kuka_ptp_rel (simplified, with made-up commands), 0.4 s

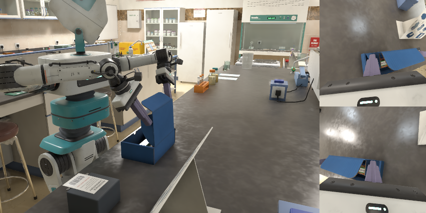R joints 109 48 -100 101 108 -59 48, 529 -108 180, 28 48 -83, 13 -88 -47, 0. L joints 101 54 -87 118 89 -66 80, 492 121 179, 40 -39 -83, 13 -87 47, 0. Torso joints 386. Base. Camera 1097 -916 544, -51 81 -29, 84 54 0

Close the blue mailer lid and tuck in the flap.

R: PTP_REL {A1 -0.83, A2 3.71, A3 -0.33, A4 6.49, A5 0.31, A6 -1.33, A7 3.18}
L: PTP_REL {A1 -1.61, A2 1.68, A3 -0.01, A4 6.08, A5 0.57, A6 -0.55, A7 5.05}
L: GRIP(0.6)
